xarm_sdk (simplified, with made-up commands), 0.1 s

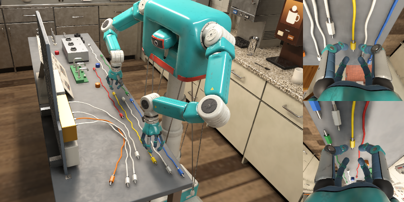R 236 -294 75, -3 -24 -97, 61 -77 17, 38, tips 0 -25 123, 25 0 123, 0 26 123, -25 0 123. L 307 278 64, 2 25 -97, -79 -59 -17, 37, tips 0 25 123, 26 0 123, 0 -25 123, -25 0 123. Base. Camera 837 1052 881, -46 -71 -52, -86 51 6
right.set_servo_cartesian([236.1, -294.3, 75.0, 170.2, 9.7, 36.9])
right.set_gripper_position(254)
right.move_thumb(0.0, -25.5, 123.2)
right.move_index(25.1, 0.0, 122.8)
right.move_middle(0.0, 25.7, 123.1)
right.move_ring(-25.2, 0.0, 123.2)
left.set_servo_cartesian([307.4, 277.8, 64.1, -170.0, 10.3, -51.2])
left.set_gripper_position(246)
left.move_thumb(0.0, 24.8, 123.3)
left.move_index(25.6, 0.0, 122.9)
left.move_middle(0.0, -25.2, 123.3)
left.move_ring(-25.5, 0.0, 123.2)
base.move(0.0, 0.0, 0.0)

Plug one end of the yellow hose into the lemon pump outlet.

right.set_servo_cartesian([235.7, -294.6, 70.8, 170.2, 9.7, 37.0])
right.set_gripper_position(256)
right.move_thumb(0.0, -25.3, 123.1)
right.move_index(25.8, 0.0, 122.9)
right.move_middle(0.0, 25.7, 123.9)
right.move_ring(-25.1, 0.0, 123.2)
left.set_servo_cartesian([307.4, 277.6, 64.0, -170.0, 10.3, -51.3])
left.set_gripper_position(245)
left.move_index(26.0, 0.0, 123.3)
left.move_middle(0.0, -25.7, 123.4)
left.move_ring(-25.7, 0.0, 123.4)
